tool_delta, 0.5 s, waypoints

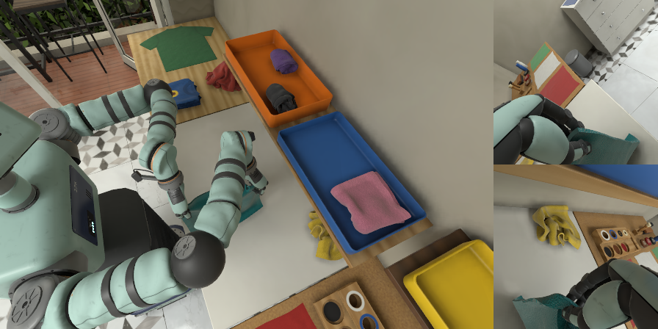R 30 674 319, -17 97 18, 76 24 -61, 0, tips 12 36 102, 17 49 105, 3 49 105. L -180 662 230, 0 99 12, -43 -11 90, 0, tips 14 -35 104, 20 -45 105, 4 -44 104. Base. Camera 1696, 1 86 51, 100 -1 0

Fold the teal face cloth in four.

R500500500500500500499t503515493i500487495m501493497 L500500500t501482492i497512495m500505497 B500500500
